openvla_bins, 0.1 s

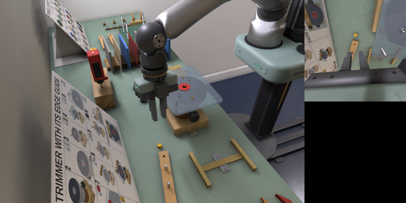R 20 39 703, 10 87 49, 90 -28 32, 19. Base. Camera 641, -5 -75 -66

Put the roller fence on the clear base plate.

128 141 127 125 140 135 43 128 128 128
